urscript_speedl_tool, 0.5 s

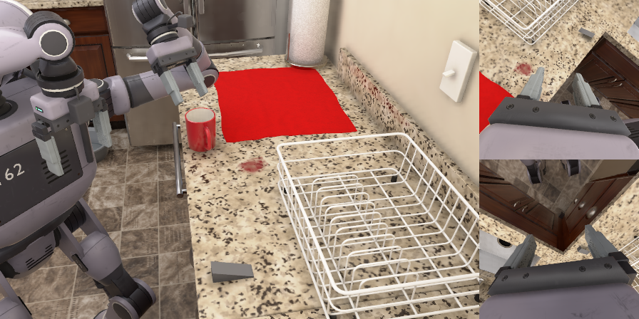R -280 433 620, 0 100 0, 58 0 81, 94. L -112 447 864, 42 75 -51, -76 -1 -65, 56. Camera 678, 0 59 81, 100 0 0

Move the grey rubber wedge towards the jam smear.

speedl(in_tool([0.000, 0.000, 0.000, 0.00, 0.00, 0.00]), a=5) # right
rq_move(0) # right
speedl(in_tool([0.103, 0.063, 0.122, 0.48, -0.22, -0.61]), a=5) # left
rq_move(104) # left
